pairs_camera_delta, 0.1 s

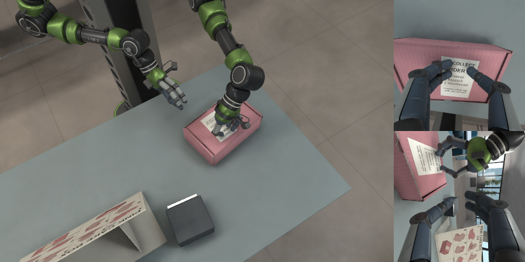R -56 -90 983, 66 74 -15, 13 -30 -94, 20, tips 0 -19 145, 12 18 146, -12 18 146. L 100 -5 1030, 4 48 88, -76 59 -29, 26, tips 0 22 146, 12 -21 147, -12 -21 147. Base. Camera 1004, -4 -48 -87

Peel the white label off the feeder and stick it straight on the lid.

R: position x=-1 y=-1 z=+0 rotation rx=-0.1 ry=+0.0 rz=+0.0 grip=-1 thumb thumb_x=+0 thumb_y=+1 thumb_z=+0 index index_x=+0 index_y=-1 index_z=+0 middle middle_x=+0 middle_y=+0 middle_z=+0 | L: position x=-1 y=-3 z=-3 rotation rx=+0.0 ry=+0.0 rz=+0.0 grip=-1 thumb thumb_x=+0 thumb_y=+0 thumb_z=+0 index index_x=+0 index_y=+0 index_z=+0 middle middle_x=+0 middle_y=+0 middle_z=+0 | base forward=+0 left=+0 turn_left=+0.0
